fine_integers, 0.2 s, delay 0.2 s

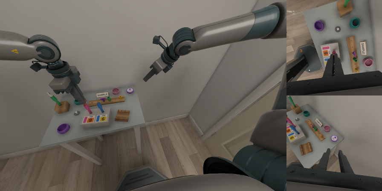R 575 -155 202, 43 36 -82, 64 -76 0, 32. L 518 208 154, 1 -1 -100, 99 -12 1, 3. Base. Camera 131 -20 529, 68 -16 -72, -24 -97 0
57459,-15530,20196,-26496,-9677,-8216,3243,51832,20816,15398,23493,20728,15,310,0,0,0

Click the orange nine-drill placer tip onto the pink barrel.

57567,-15496,20157,-26500,-9676,-8197,3243,51810,20881,14973,23522,20756,-62,0,6,-5,-4
